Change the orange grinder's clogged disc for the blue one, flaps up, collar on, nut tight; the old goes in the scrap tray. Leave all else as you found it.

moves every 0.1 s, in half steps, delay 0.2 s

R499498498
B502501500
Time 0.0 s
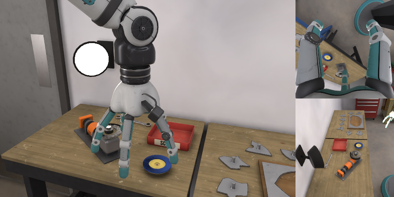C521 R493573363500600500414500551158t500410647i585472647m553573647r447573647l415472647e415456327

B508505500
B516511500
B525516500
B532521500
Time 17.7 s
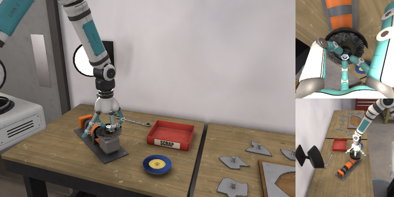C521 R458625476500600500586500448027t500478633i613463629m512518632r487517633l387464629e426473440

R501498497500600500500
R501498497502600499500
R499500498502600499500
R499498498500596500500t500504500m499498500r502498500
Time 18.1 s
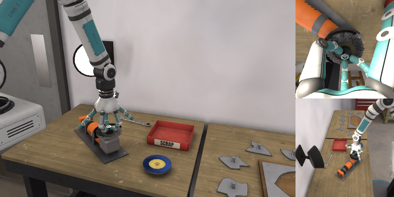C521 R458625476500600500525500403027t500478633i613463629m512518632r487517633l387464629e426473440

R501498497500586500500t500505500m498496500r503496500
R501498497500562500500t500505500
R499498498500530500500t500501500m500499500r500499500
Rt500503497i498501502m499499498r501498498l501500501
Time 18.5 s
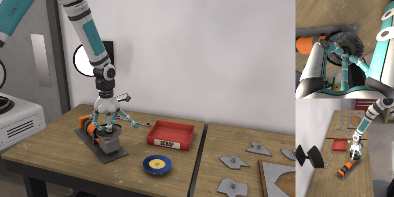C521 R458625476500600500458500409021t500482633i613463629m511515632r489515633l387464629e426473440

Rt500506494i494502505m497496496r503495495l504501503
R499500496500486500500t500507494m496495496r504495495l507502506
R499498496500456500500t500508494i494502505m496495496r504494495
R499498496500428500500t500508494i494502505m496495496l506502505
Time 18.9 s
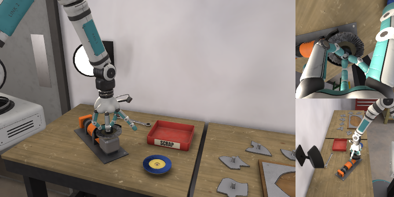C521 R458625476500600500452500412017t500484631i609465632m510513631r490513631l390464632e426473440

R498498497500410500500t500510493i494502505m496494495r505493495l506502505
R498498497500402500500i494502504l506502505
R501498497500398500500i494502504m495493495l506502504
R501498497500398500500i493502504l502501502
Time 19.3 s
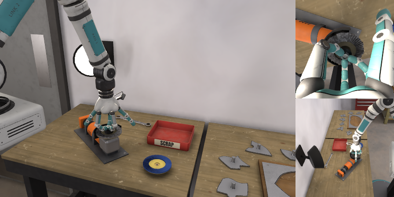C521 R458625476500600500508500400017t500484631i603467638m509513631r490513631l397467638e426473440

R499498498500398500500i493502504m496493495l501500501
R499498498500398500500i493502504l502501501
R499498498500398500500t500509494i494502503r505493495l501500500
R499498498500398500500m497494496r504494496l499500499
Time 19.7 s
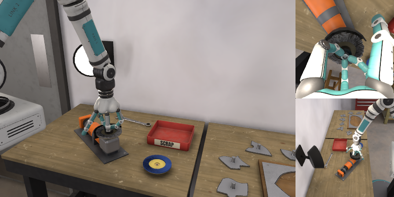C521 R458625476501600500576499435016t500484632i595469642m509513631r490513631l400468640e426473440

R499498498500400500500t500508495i497501501
R501498497500400500500t500507495
R501498497498398501500r504494496
R499498498498398501500t500506495m498495496r504495496
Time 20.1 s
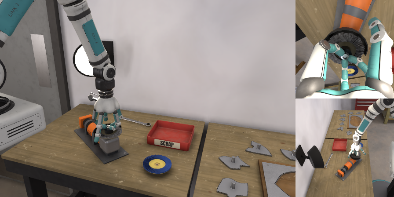C521 R458625476501600500600499507017t500485632i589471645m509513631r490513632l405469643e426472439

R499498498500398500500
R499498498500398500500t500506496m498495497
R499498498500398500500
R499498498500398500500
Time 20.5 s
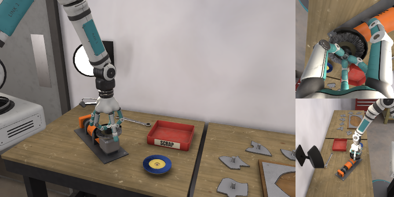C521 R458625476500600500566500575017t500485632i589471645m509513631r490513632l405469643e426472439

R499498498500398500500
R499498498500398500500
R499498498500398500500
R499498498500398500500
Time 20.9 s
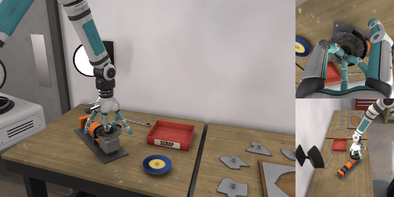C521 R458625476500600500493500600016t500484632i589471645m509513631r490513632l405469643e426472439

R499498498500400500500
R498498497500400500500
R498498497500398500500r503495497
R498498497500398500500
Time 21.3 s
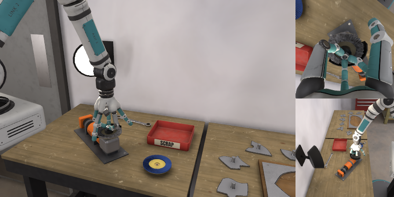C521 R458625476500600500425500566016t500484632i589471645m509513631r490513632l405469643e426472439

R498498497500398500500
R499498498500398500500t500506496
R499500498500400500500m499496498r503496497
R498500497500412500500
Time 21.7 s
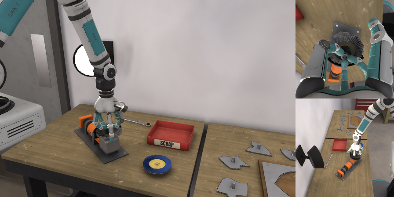C521 R458625476500600500400500494016t500484632i589471645m509513631r490513632l405469643e426472439

R498498497500428500500
R498498497500460500500t500505496
R498500497500488500500
hold
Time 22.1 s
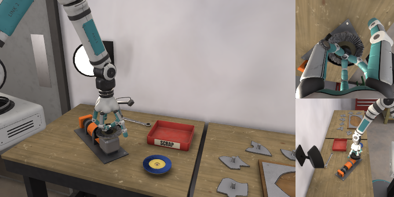C521 R458625476500600500422500438016t500484632i589471645m510512631r490513632l405469643e426472439

hold
Rt500504497m499498498r502497498l497499498
R499498498500502500500t500501499m500499499r501499499l499500499
R499498498500504500500t500499500m500501500r500501500l499500500
R501498497500510500500m500501500r499501500
R501500497500536500500t500499500m500501500r499501500l498499499
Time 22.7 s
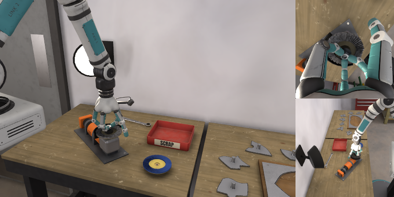C521 R458625476500600500423500437017t500483632i589471645m510512631r490513632l405470644e426472439

R499500498502564499500m501501500r499501500
R499498498502584499500t500497500i504499498m502503501r498503500l497499498
R501498497500594500500m502503500r498502500
R501498497500600500500m501502500
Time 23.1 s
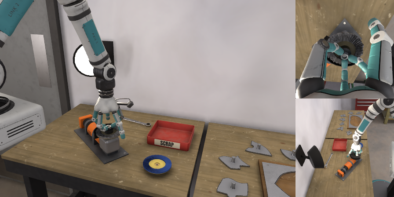C521 R458625476500600500408500460020t500482633i589471645m511513631r489514632l404469643e426472439

R500498500500602500500i510497494l494498496
R500498500500600500500i512496492m500501501r500501501l489496491
R501498497500600500500i512496492l491497493
R501498497500602500500i509497494m500501501l489496491
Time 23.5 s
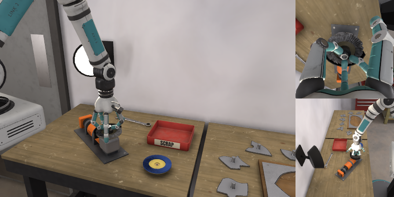C521 R458625475500600500403500524025t500479633i592470643m512516631r487516632l404469643e426472439

R501500497500602500500i506498496
R499500498502600499500t500499500i505498496l492497493
R499498498502600499500i505498496
R501498497500600500500l497499497
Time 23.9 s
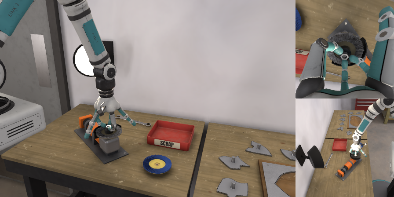C521 R458625476500600499457500590026t500479633i607465634m512517632r487517633l392465634e426472439

R501498497500600500500i503499498l497499497
R501498497500602500500
R499498498501602502500l497499497
R499500498502600499500
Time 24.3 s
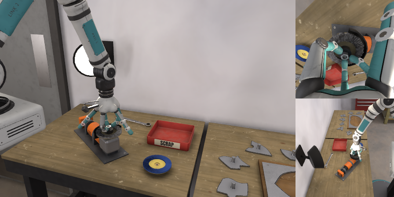C521 R458625476500600500532500595027t500478633i613463629m512517632r487517633l390464632e426472439

R501500497502600499500l497499497
R501498497500600500500
R501498497500602500500
R499498498500602500500
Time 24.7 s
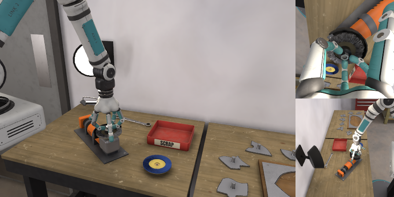C521 R458625476501600500589500545027t500478633i611464631m512517632r487517633l389464631e426472439

R499498498500600500500
R501498497502600499500
R501498497502600499500
R499498498500600500500
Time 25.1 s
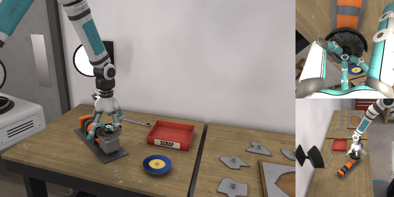C521 R458625476500600499595500469027t500478633i611464631m512517632r487517633l389464631e426472439

R499500498500602500500
R501500497502602499500
R499498496502600499500
R498498497500600500500t500501500r501499500
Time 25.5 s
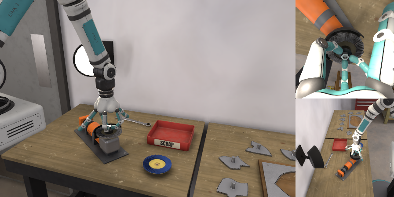C521 R458625476500600499546499411027t500478633i611464631m512517632r487517633l389464631e426472439

R499498498500592500500t500504500m498497500r503497500
R502498499500580500500t500505500m497496500r503496500
R501498497500554500500t500505500
R499498498502522499500t500503498i501500499m498498498r502497498l499500499
